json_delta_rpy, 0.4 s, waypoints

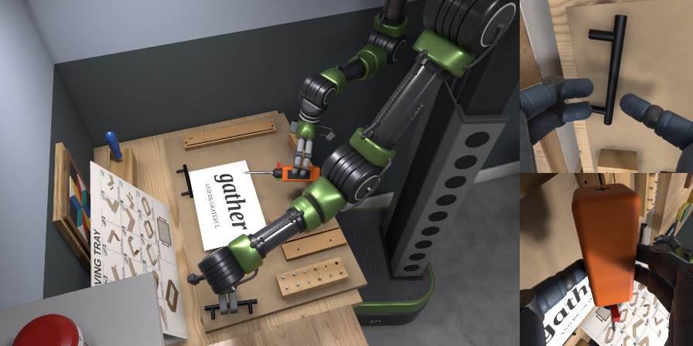R 365 136 992, 23 75 -62, -9 65 75, 35, tips 0 -24 143, 12 28 147, -12 29 147. L 557 487 915, -2 14 -99, 12 -98 -14, 23, tips 0 20 130, 12 -19 131, -12 -19 131. Base. Camera 460 941 1951, 1 -64 -77, -100 1 -3

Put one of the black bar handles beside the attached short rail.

{"right": {"position": {"x": -0.1, "y": -0.3, "z": 0.8}, "rotation": {"roll": 0.1, "pitch": 0.0, "yaw": 0.0}, "grip": 0.16, "thumb": {"thumb_x": 0.0, "thumb_y": 34.0, "thumb_z": -18.0}, "index": {"index_x": 0.0, "index_y": -32.4, "index_z": -12.4}, "middle": {"middle_x": 0.0, "middle_y": -31.5, "middle_z": -12.5}}, "left": {"position": {"x": -2.2, "y": -2.4, "z": -51.6}, "rotation": {"roll": -0.2, "pitch": -0.4, "yaw": 0.5}, "thumb": {"thumb_x": 0.0, "thumb_y": 0.2, "thumb_z": 0.1}, "index": {"index_x": 0.0, "index_y": -0.3, "index_z": 0.1}, "middle": {"middle_x": 0.0, "middle_y": -0.3, "middle_z": 0.3}}, "base": {"forward": 0.1, "left": 0.0, "turn_left": 0.0}}
